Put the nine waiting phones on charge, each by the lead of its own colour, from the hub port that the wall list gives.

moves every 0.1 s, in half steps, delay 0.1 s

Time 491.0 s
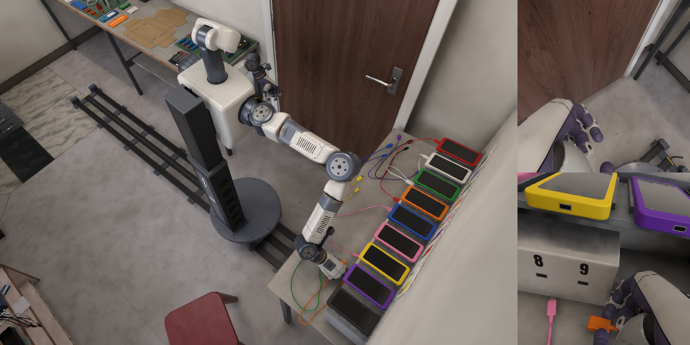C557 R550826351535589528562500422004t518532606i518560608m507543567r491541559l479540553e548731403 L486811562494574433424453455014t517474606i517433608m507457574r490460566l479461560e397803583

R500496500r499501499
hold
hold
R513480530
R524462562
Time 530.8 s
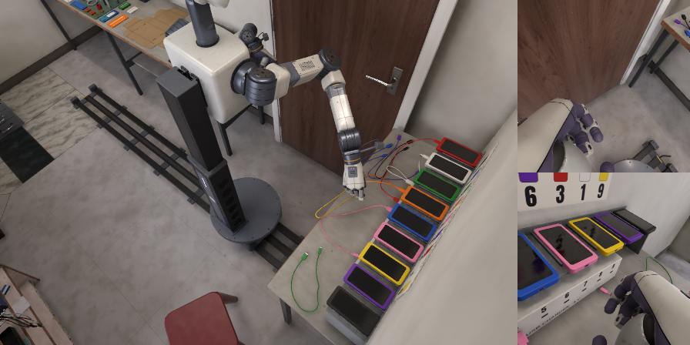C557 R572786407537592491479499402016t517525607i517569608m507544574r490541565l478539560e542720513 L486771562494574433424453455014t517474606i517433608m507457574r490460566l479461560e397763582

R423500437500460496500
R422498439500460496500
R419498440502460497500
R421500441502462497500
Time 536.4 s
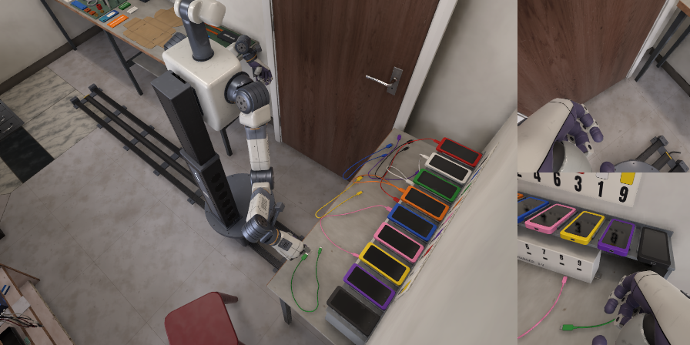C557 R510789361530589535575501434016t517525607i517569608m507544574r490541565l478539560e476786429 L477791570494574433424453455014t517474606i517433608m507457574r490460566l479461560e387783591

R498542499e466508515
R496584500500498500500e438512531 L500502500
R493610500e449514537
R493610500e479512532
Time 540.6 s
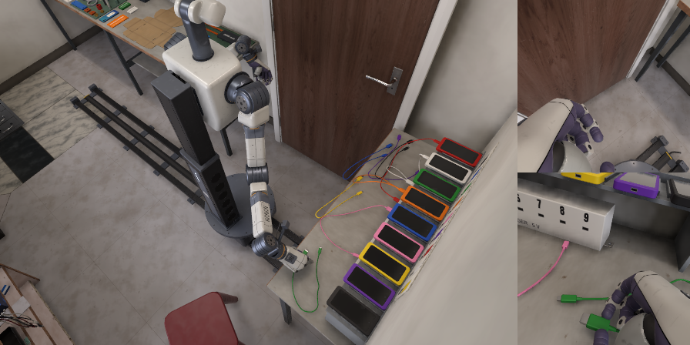C557 R514825361529589535577500436005t518532606i519559607m507544565r490541557l478541552e470789437 L477791570494574433424453455014t517474606i517433608m507457574r490460566l479461560e387783591

R500500500
R501494503500502500500t500502499i501496498
R510466519500506500500
R521434540500512500500
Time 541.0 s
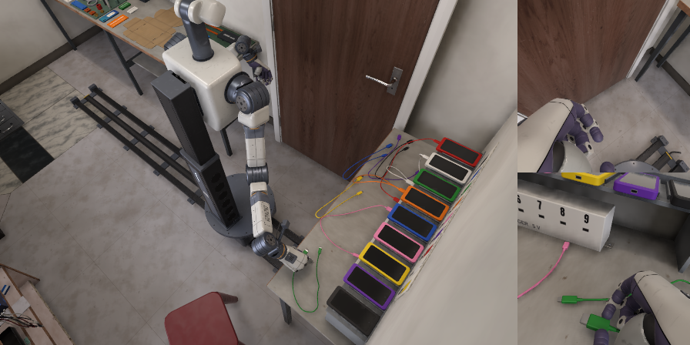C557 R514824361529589534576500435005t518532606i518559608m507545565r490542558l478541552e470790438 L477791570494574433424453455014t517474606i517433608m507457574r490460566l479461560e387783591

R529416554500520500500e525518556
R533416558500526500500t500503499i501495498e536518562
R537434556500532500500i501494497m500500499r500501499l500500499
R539450552500536500500t500504498i501493497m500500498
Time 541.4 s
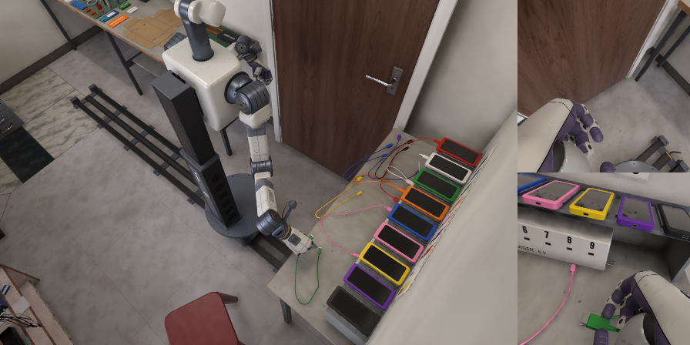C557 R520807372534590529565500424005t518532606i519559608m507545565r490542558l478541552e474793448 L477791570494574433424453455014t517474606i517433608m507457574r490460566l479461560e387783591

R540466546501538498500t500505497i501492496r500501498
R538476542501538498500t500506497l500501499
R537482540500538500500i502491495
R536486537500538500500e558490579
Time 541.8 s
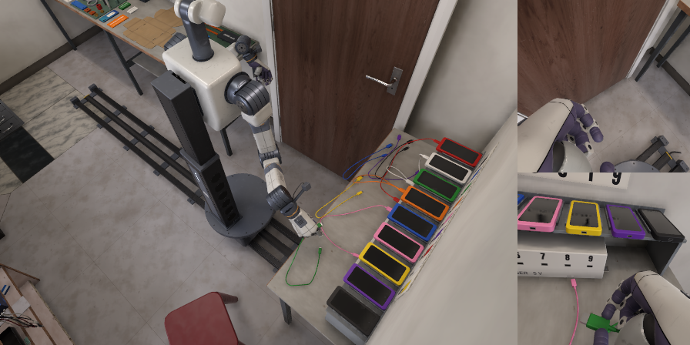C557 R528800381541589518542499409005t518533606i518559608m507545563r490543556l478542551e483794463 L477791570494574433424453455014t517474606i517433608m507457574r490460566l479461560e387783591

R536490534498538499500
R536494534500540500500t501505498i501492496
R536496534500540500500t500502498i500495497
R536496534500540500500t500502499
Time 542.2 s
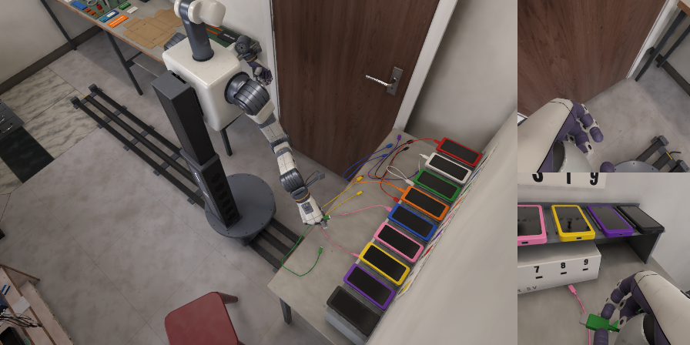C557 R536798388545589506514499401005t518533606i519559608m507545563r490543556l478542551e495791480 L477791570494574433424453455014t517474606i517433608m507457574r490460566l479461560e387783591

R536496534499538502500m500500501r500500501l501499501e569448588
R536496534499538502500e590426593
R537496533499540502500e595406591
R538498534499540502500t500503498i501494497e594388586
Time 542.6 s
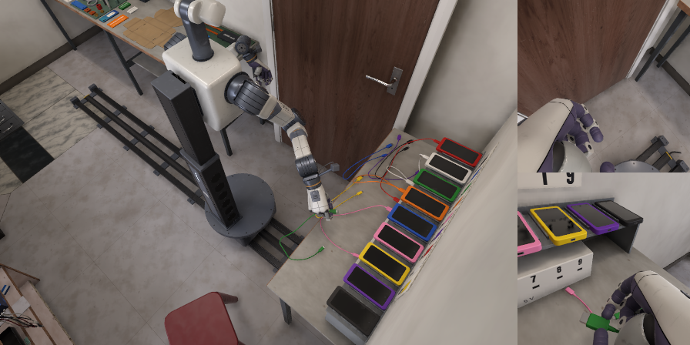C557 R544797395545589491482499402005t518532607i518559608m507545564r490543557l478541552e515775503 L477791570494574433424453455014t517474606i517433608m507457574r490460566l479461560e387783591

R538500534499540502500t500504498e580384574
R540504535499540502500t500505497i501493496m500500499r500500499e566386561
R542506536499540502500i501492496l500501499e558386547
R546510536499540502500i501493496e553390533
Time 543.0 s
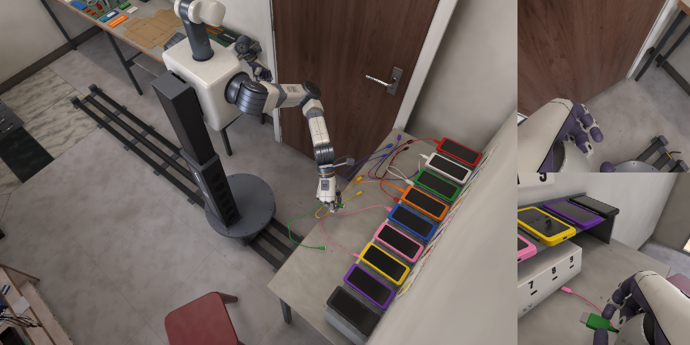C557 R551797401541589479458498409005t518533606i518559608m507545564r490543557l478541552e527757514 L477791570494574433424453455014t517474606i517433608m507457574r490460566l479461560e387783591

R559520538500538500500t500504498i501493497e541410517
R570530538500536500500t500503498i501494497e521456503
R574550528499526502500t500502499i501495498e504512489
R575566518497516501500i501495497l501499501e496546475
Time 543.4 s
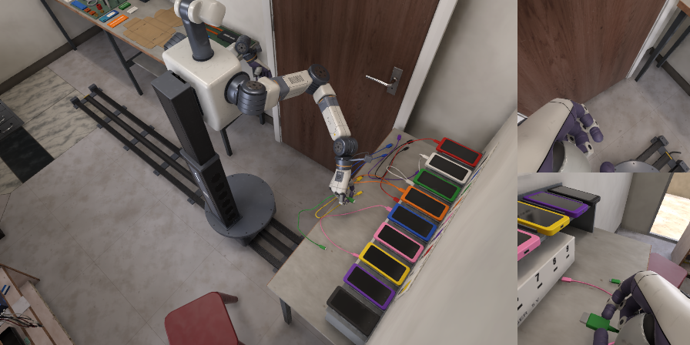C557 R564802409534589470437498423005t518533606i518559608m507545563r490543556l478542551e535740519 L477791570494574433424453455014t517474606i517433608m507457574r490460566l479461560e387783591

R577576503t500503498i501494497e502556457
R574576487500502500500t500504498e509554440
R564564472i502493496e516544433
R551548467t500505497i502492495l500501500e518532437
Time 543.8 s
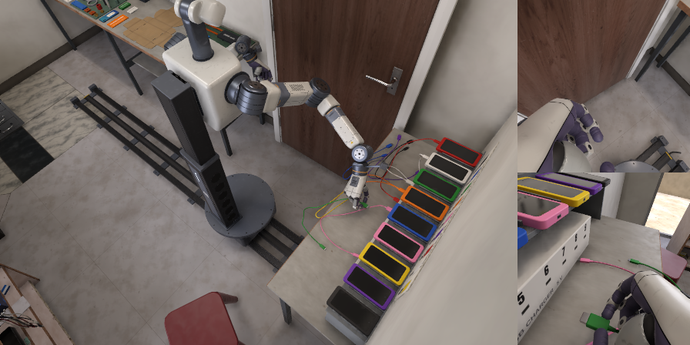C557 R580818408532589467433497426005t518532607i518559608m507545563r490543556l478541551e535750510 L477791570494574433424453455014t517474606i517433608m507457574r490460566l479461560e387783591

R530526476t500506497i502491495
hold
Rt500505497i501492496
Rt500502498i500495497
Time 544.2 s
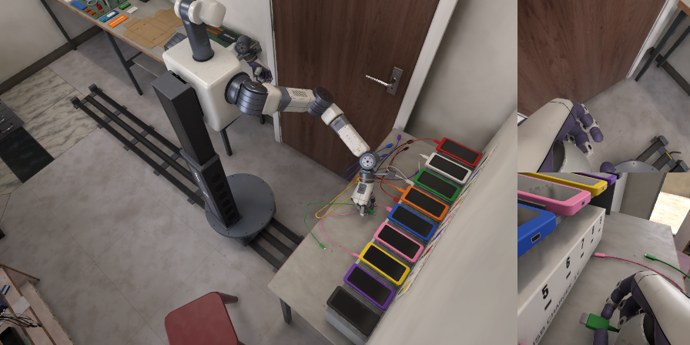C557 R585822404532589467433497426005t518533606i519559608m507545563r490543556l478542551e538755501 L477791570494574433424453455014t517474606i517433608m507457574r490460566l479461560e387783591

Rt500502499i500495498
Rm500500501r500500501l501499501
hold
R509500492498498499500m500500502
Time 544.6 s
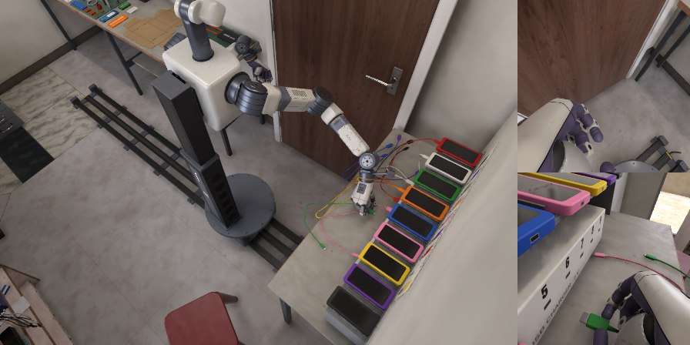C557 R585822404532589468433497426005t519532607i518559608m507545564r490543557l478542552e538755501 L477791570494574433424453455014t517474606i517433608m507457574r490460566l479461560e387783591

R528498475497494498500
R537498464497494498500
R533500466498494496500
R524500479
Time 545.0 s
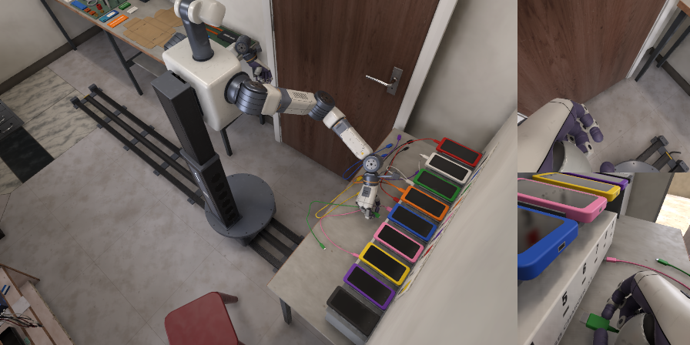C557 R591822399534588467435496424005t519532607i518559608m507545565r490543557l479541552e539756497 L477791570494574433424453455014t517474606i517433608m507457574r490460566l479461560e387783591

hold
hold
hold
hold
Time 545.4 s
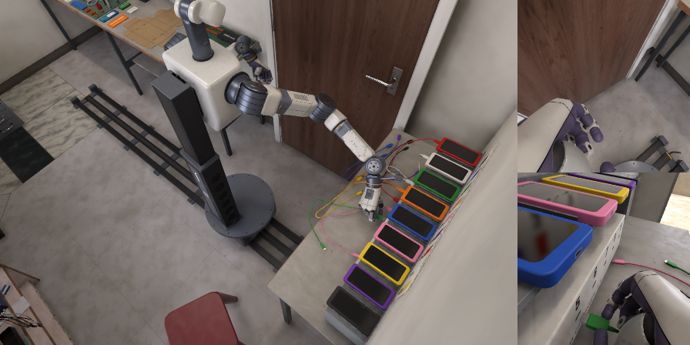C557 R593822398536587467436497423005t519532607i518559608m507545565r490543557l479541552e540757494 L477791570494574433424453455014t517474606i517433608m507457574r490460566l479461560e387783591

R501500498502498501500
R502500497
R503498495
R505500496
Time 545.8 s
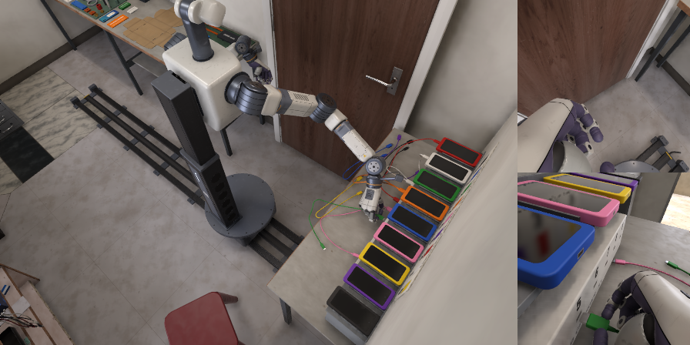C557 R593822397536588468437497422005t519532607i518559608m507545565r490543557l479541552e540756493 L477791570494574433424453455014t517474606i517433608m507457574r490460566l479461560e387783591

R505500496
R505500496
hold
Ri501495497
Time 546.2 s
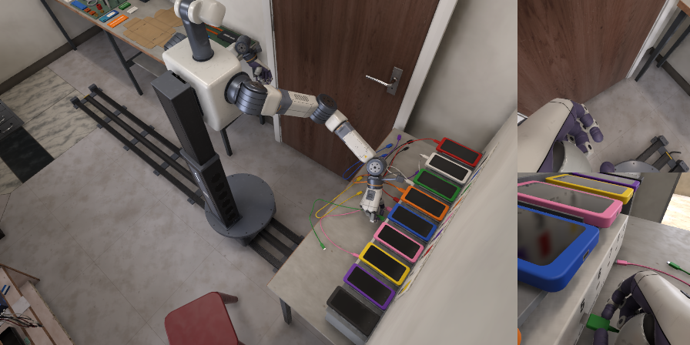C557 R594822396536588468437497422005t518532607i518559608m507545565r490543557l479541552e541756492 L477791570494574433424453455014t517474606i517433608m507457574r490460566l479461560e387783591

Rt500503498i501494496m500500499
Rt500502499i501495497
Ri501494497
Ri501495497
R503502499t500505498i501492496
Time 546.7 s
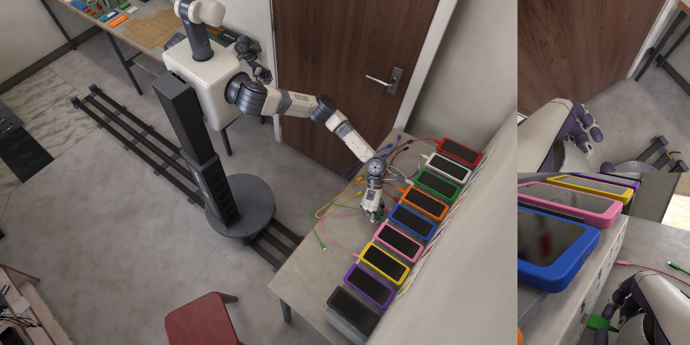C557 R594822396536588468437497422005t518532607i518559608m507545564r490543557l479541552e541756492 L477791570494574433424453455014t517474606i517433608m507457574r490460566l479461560e387783591

Rt501511494i503487492m500500501r500499501
R504500498t501515492i503484490m499500500r500500499
R506500497t502518489i504481487m500500499l500500499
R511500497t503521488i502478484
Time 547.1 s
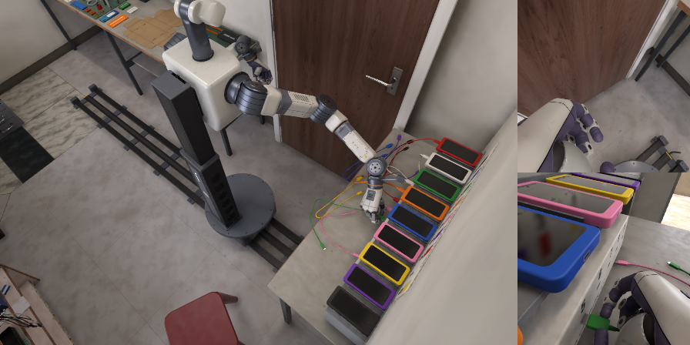C557 R594822396536588468437497422004t518533606i522559608m507545565r490542558l479541552e541757492 L477791570494574433424453455014t517474606i517433608m507457574r490460566l479461560e387783591

R512500495t504523485i504476481l500501499
R510500494t505526482i507474478m500500499
R510500494t505529479i507472476
hold
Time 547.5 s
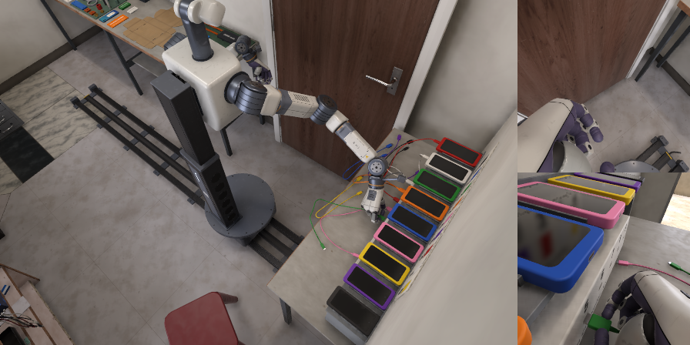C557 R595822396535588468437497422004t517533606i518559608m507545563r490543556l478542551e541757491 L476791571494574433424453455014t517474606i517433608m507457574r490460566l479461560e387783591

hold
hold
R507502495496498502500
R509502496493498505500
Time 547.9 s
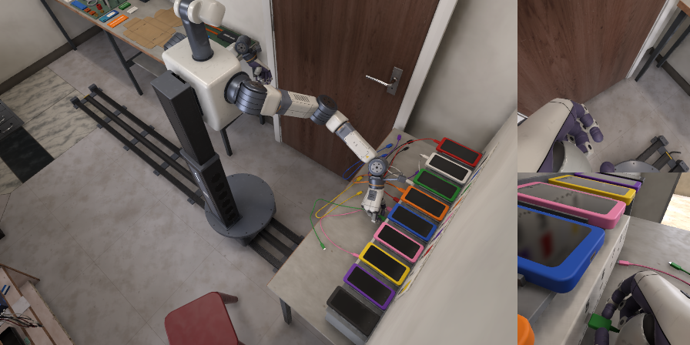C557 R595822396535588468437497422004t518534607i518560608m507545563r490543556l478542551e541757491 L477791571494574433424453455014t517474606i517433608m507457574r490460566l479461560e387783591

R511502493494500506500e503502488
R515502490
R516500488
R517502487
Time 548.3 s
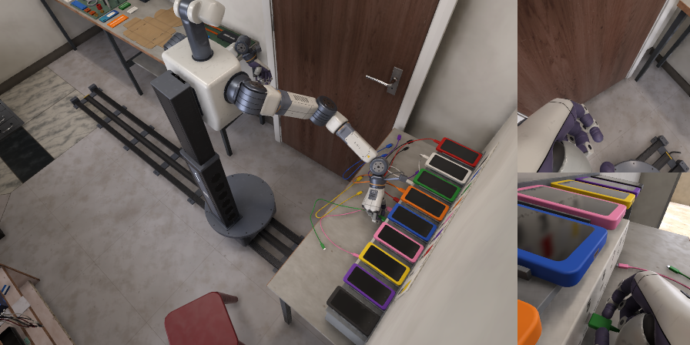C557 R595822396532588465437493423004t517534606i518560608m507545563r490543556l478542551e541757489 L476791571494574433424453455014t517474606i517433608m507457574r490460566l479461560e387783591

R516502488
hold
hold
hold
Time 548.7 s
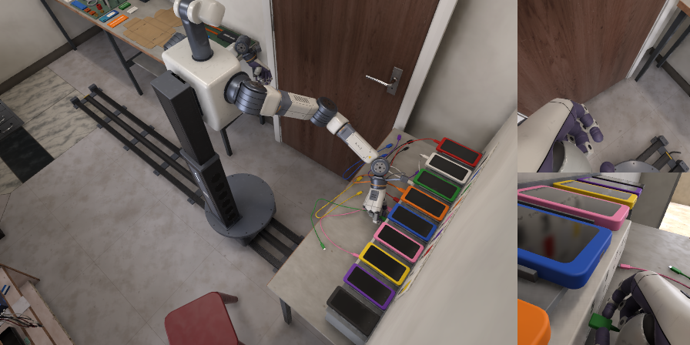C557 R596822395532588465437493423004t517534606i518561608m507545563r490543556l478542551e541757488 L476791571494574433424454455014t517474606i517433608m507457574r490460566l479461560e387783591

R505500496t502516491i503483490
R498500499t500500501i500499500
R498500499t499498500i499502500
Rt499496500i499505500
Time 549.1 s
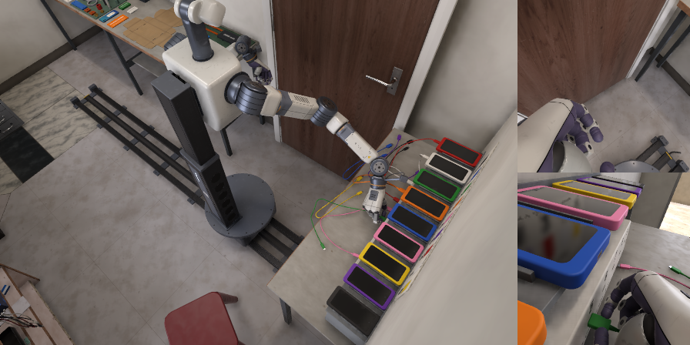C557 R596822395533588465437493423005t517533607i518561608m507545563r490543556l478542551e541757490 L477791570494574433424453455014t517474606i517433608m507457574r490460566l479461560e387783591

Rt500493501i499508500m500499503r500499502l500499501
Rt500492501i499506499m500499506r500498504l500500503
R494498506t500494500r500499503l500499504
R490496513t500495499m500500506r500497504l501497504
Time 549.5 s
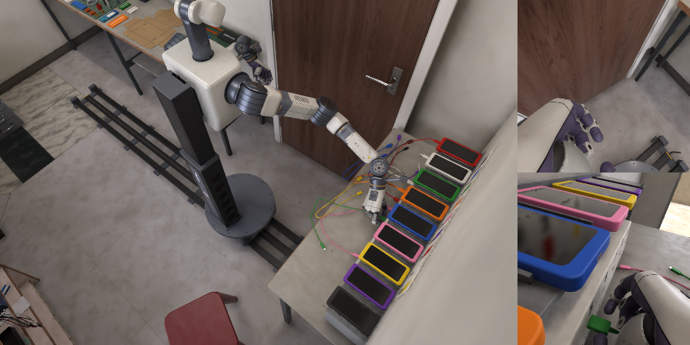C557 R595822395533588465437493422014t517527607i517568608m507544567r490541559l478541553e541757489 L477791570494574433424453455014t517474606i517433608m507457574r490460566l479461560e387783591

R485492519m500500506r500499505l501498505
R481490521i500499500
R485492514t500501500r500501503
Rt500503500r500500502l500500502
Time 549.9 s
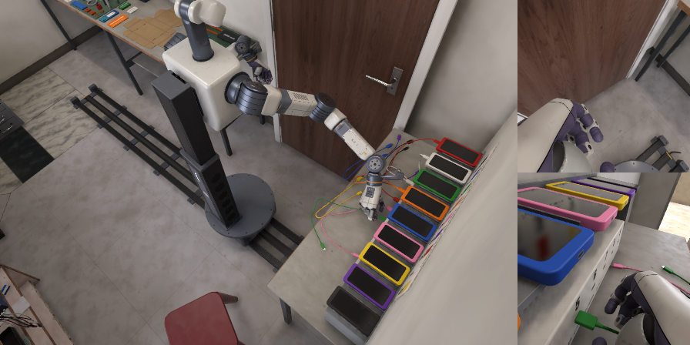C557 R592820399533588465438493422018t517523606i517568607m507544573r490540564l479539558e540757494 L477791570494574433424453455014t517474606i517433608m507457574r490460566l479461560e387783591

R498500499
Rr500500501
hold
R498500503 B500498500
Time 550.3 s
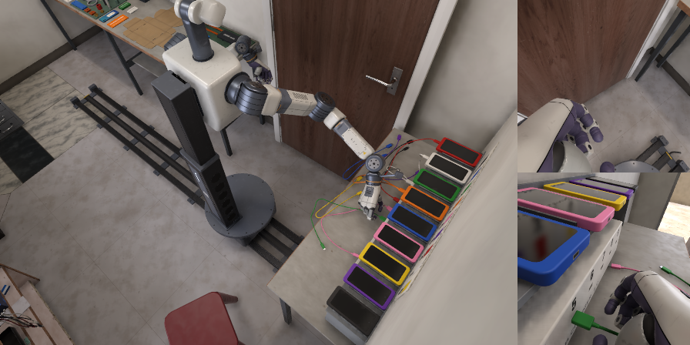C557 R592820399533588465437493422014t517526606i517567607m507544574r490540566l478539560e539757496 L477791570494574433424453455014t517474606i517433608m507457574r490460566l479461560e387783591

R492500507 B500496500
R488500509 B501492500
R486502513 B501490500
R484502516e494494522 B501487500
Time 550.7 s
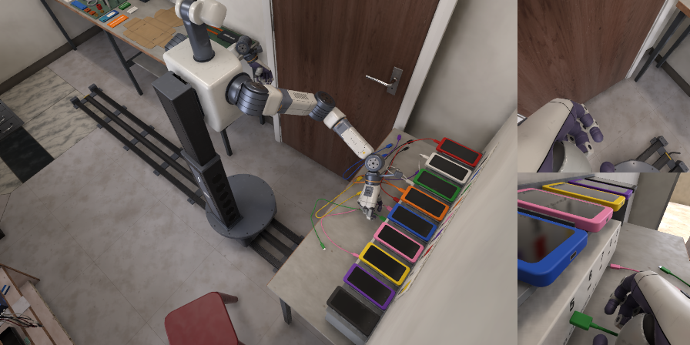C557 R591819399533588465437493422014t517526606i517567607m507544574r490540566l478539560e540757496 L478791569494574433424453455014t517474606i517433608m507457574r490460566l479461560e388783590

R481502517 B501486500
R477498519 B501485500
R477500519 B502486500
R478500518 B502487500
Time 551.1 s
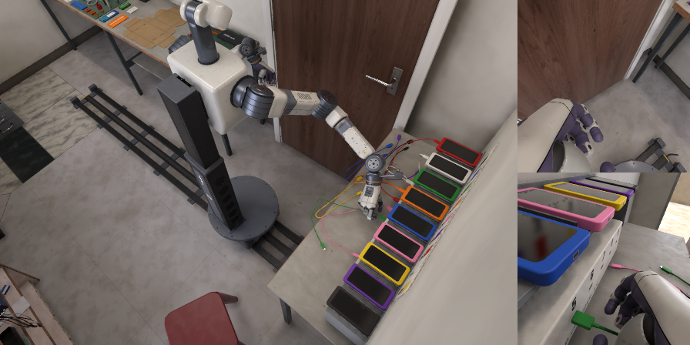C557 R592820399533588465437493422014t517526606i517567607m507544574r490540566l478539560e543756498 L483791564494574433424453455014t517474606i517433608m507457574r490460566l479461560e394783585

R484502516 B501488500
R486500513 B500491500
R489498507 B500494500
B501497500
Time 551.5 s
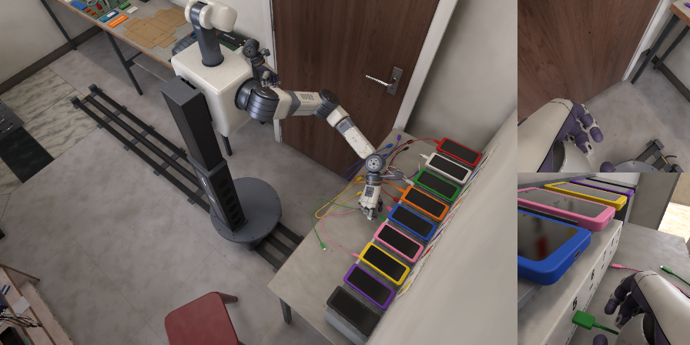C557 R592820398533588465437493422014t517526606i517567607m507544574r490540566l478539560e543756498 L486791562494574433424453455014t517474606i517433608m507457574r490460566l479461560e396783583

hold
hold
hold
hold
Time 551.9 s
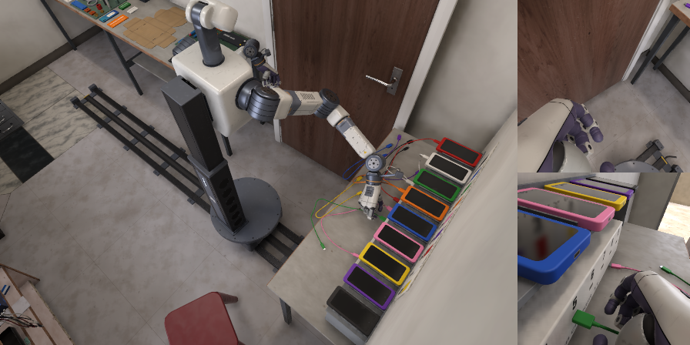C557 R592820399533588465437492422014t517526606i517567607m507544574r490540566l478539560e544756499 L487791562494574433424453455014t517474606i517433608m507457574r490460566l479461560e397783582

hold
hold
R495498504i500499500
R472484525t500502500i500498500l500500499
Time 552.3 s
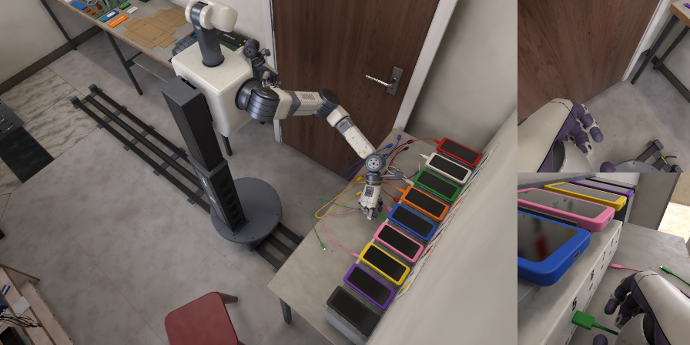C557 R592820399533588465437493422014t517526606i517567607m507544574r490540566l478539560e544756499 L487791562494574433424453455014t517474606i517433608m507457574r490460566l479461560e397783582

R445468547t501506498i501494498m500500498r500500498l500500498e473468567
R434446559t500503499i500498499m499500500r500500499l501500500e481432581
R438432556500502500500t500499501i500502501m500500501r500500501e497400574
R455414543500506500500r500500501l500500501e515376555
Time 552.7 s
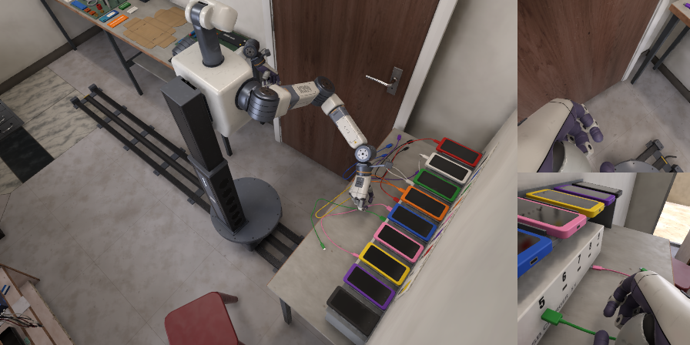C557 R581811408533588465437493422009t517530605i518564606m506543573r490540565l479539559e540749510 L487791562494574433424453455014t517474606i517433608m507457574r490460566l479461560e397783582

R468402523502508501500m500500501e526366531
R470398504503512502500t500499500e528372511
R460404486503516502500e522400499
R444438461504522500500e528438479
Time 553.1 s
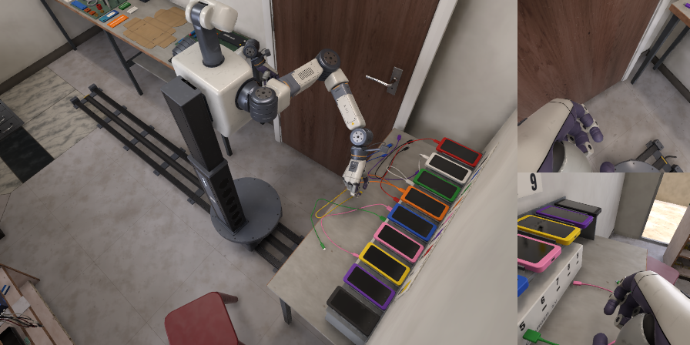C557 R573791412531588465432494426013t517527606i518567608m506543574r490540566l478539560e544722518 L487791562494574433424453455014t517474606i517433608m507457574r490460566l479461560e397783582

R429470439506528501500e543468453
R419492424507532500500e556478431
R423498421507532500500e557480420
R419502421506532501500e556482410
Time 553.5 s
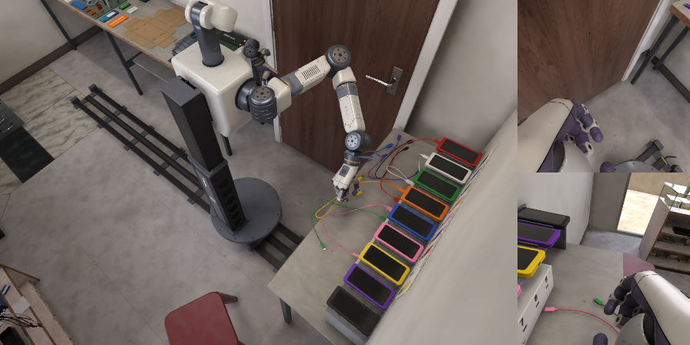C557 R558785399524590464419497441013t517527606i518567608m506543574r490540566l478539560e552712509 L487791562494574433424453455014t517474606i517433608m507457574r490460566l479461560e397783582

R419500424506532501500e552486401
R420512426507530500500e546500395
R429530431507528500500e536518396
R452564452504520500500e524540417
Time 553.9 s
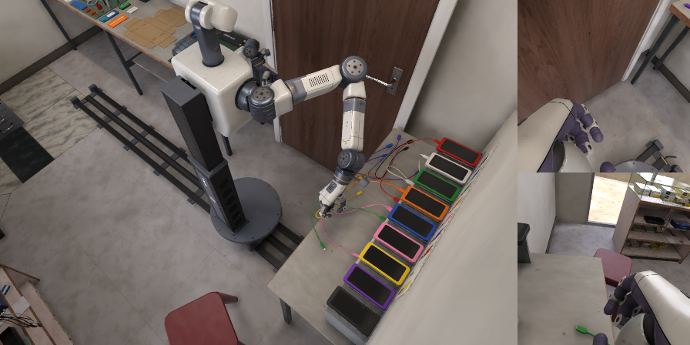C557 R541787383515592464408500460013t517527606i518567608m506543574r490540566l478539560e564709489 L487791562494574433424453455014t517474606i517433608m507457574r490460566l479461560e397783582

R475592474502510501500e511558444
R491608492e501572466
R498608499e494576478
R499598502e490572485
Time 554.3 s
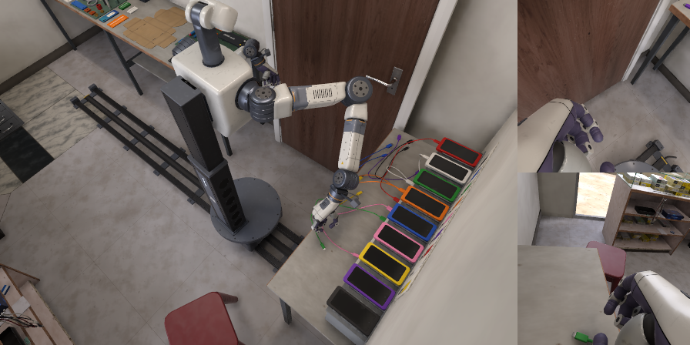C557 R536806378512593464406500467013t517527606i518567608m506543574r490540566l478539560e567720476 L487791562494574433424453455014t517474606i517433608m507457574r490460566l479461560e397783582

R500578500e490558490
R499546502
hold
hold
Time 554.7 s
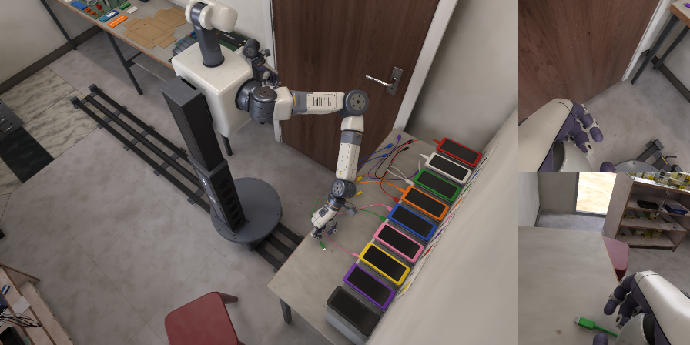C557 R536820378512593464406500467013t517527606i518567608m506543574r490540566l478539560e565732474 L487791562494574433424453455014t517474606i517433608m507457574r490460566l479461560e397783582

hold
hold
R501500498
R498514492
R490538478502496501500
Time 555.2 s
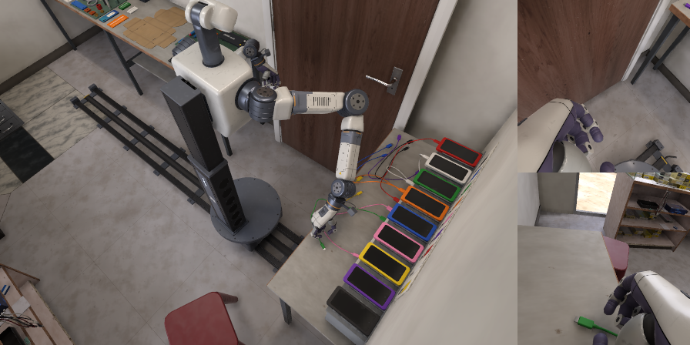C557 R536820378512593464406500467013t517527606i518567608m506543574r490540566l478539560e565732474 L487791562494574433424453455014t517474606i517433608m507457574r490460566l479461560e397783582

R485552470502494501500
R488552477501494498500
R494544487
R498532496
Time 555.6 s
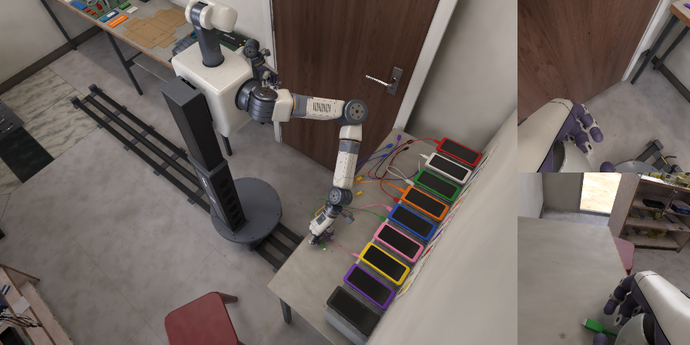C557 R534829374514593465407500464013t517527606i518567608m506543574r490540566l478539560e564739467 L487791562494574433424453455014t517474606i517433608m507457574r490460566l479461560e397783582

R500520500
R499508502
hold
hold
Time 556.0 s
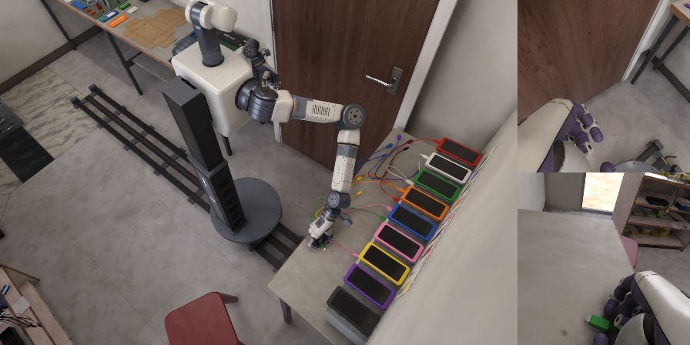C557 R534833373514593465407500463013t518527606i518567608m506543574r490540566l478539560e562743466 L487791562494574433424453455014t517474606i517433608m507457574r490460566l479461560e397783582

Rt500505500i500495500
hold
hold
Ri500495500
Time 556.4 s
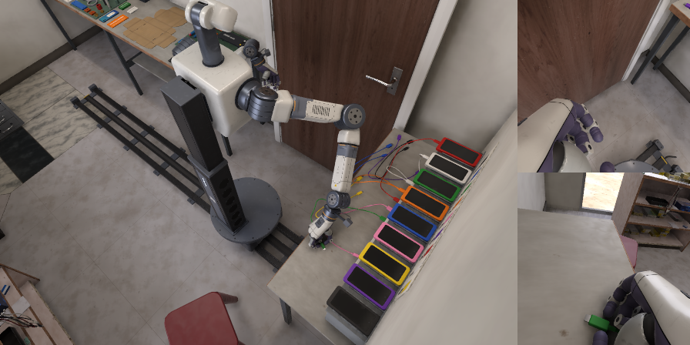C557 R533833373514593465407500463008t518530606i518563607m506543574r490540566l478539560e562742466 L487791562494574433424453455014t517474606i517433608m507457574r490460566l479461560e397783582

hold
Rt499503500i500496500
Rt499503500i500496500
Rt499503500i500496500
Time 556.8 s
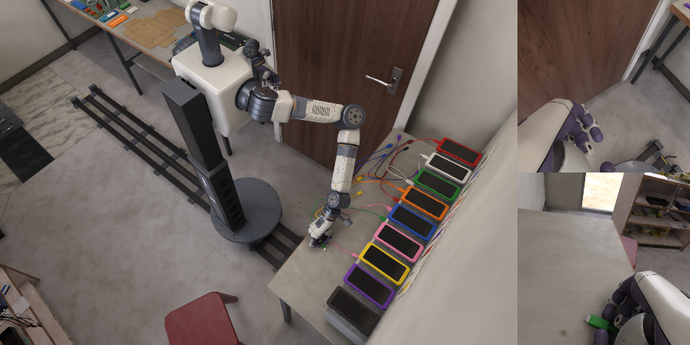C557 R533833373514593465407501463004t518532606i518559607m506543574r490540566l478539560e562742466 L487791562494574433424453455014t517474606i517433608m507457574r490460566l479461560e397783582

Rt499504500i500496500
Rt500502499i501498499
Rt500505497i501495497m500500497r500500497l501500498
Rt500508496i501492496
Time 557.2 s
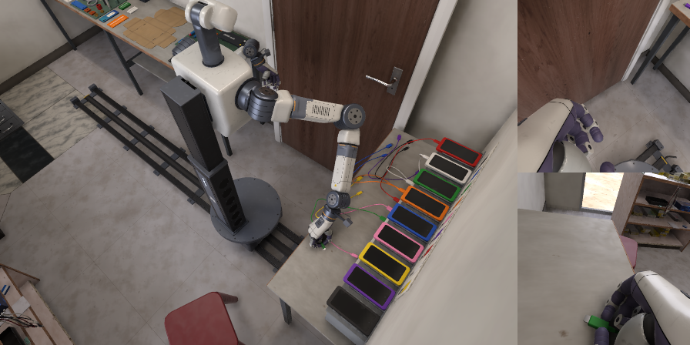C557 R533833373514593465407500463002t518534606i519557608m506543574r490540566l478539560e562742466 L487791562494574433424453455014t517474606i517433608m507457574r490460566l479461560e397783582

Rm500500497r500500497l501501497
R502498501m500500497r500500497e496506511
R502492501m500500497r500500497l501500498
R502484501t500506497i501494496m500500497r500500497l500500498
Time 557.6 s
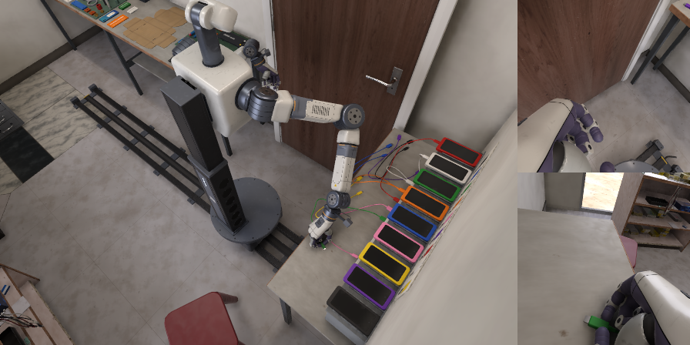C557 R533833373514593466407500463001t518534606i518557608m506544570r490540562l479540556e562743467 L487791562494574433424453455014t517474606i517433608m507457574r490460566l479461560e397783582

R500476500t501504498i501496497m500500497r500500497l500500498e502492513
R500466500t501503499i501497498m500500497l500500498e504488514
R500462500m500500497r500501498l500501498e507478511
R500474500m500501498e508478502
